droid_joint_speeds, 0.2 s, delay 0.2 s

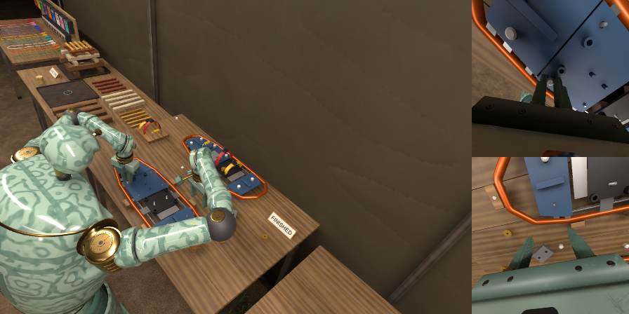R joints 123 42 -99 105 -111 109 -146, 511 -191 951, 0 0 -100, 12 99 0, 64. L joints 104 44 -88 129 127 -112 -38, 409 154 874, 0 1 -100, 34 -94 -1, 14. Torso joints 204. Base. Camera -77 -744 1829, 64 45 -62, 65 -75 12

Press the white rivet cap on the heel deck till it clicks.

[0.00, 0.00, 0.00, -0.01, 0.00, 0.00, 0.00, 0.64, 0.00, 0.00, 0.00, -0.01, 0.00, 0.00, 0.00, 0.68, 0.000, 0.000, 0.000, 0.00]
